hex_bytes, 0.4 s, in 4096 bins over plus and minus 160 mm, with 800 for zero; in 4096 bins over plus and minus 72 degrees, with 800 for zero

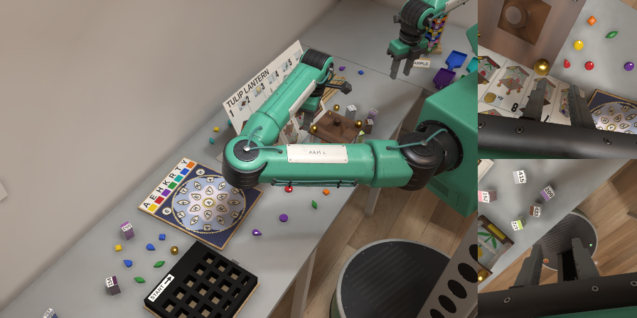R 507 923 1241, 0 100 0, 92 0 39, 40. L 200 964 1054, 0 100 0, -36 0 -93, 30. Base. Camera 1176, -1 73 68, 100 1 0

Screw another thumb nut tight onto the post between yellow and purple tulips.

86D9AB7A17F78008F2A39569C2792C7F6802596BAC800800800
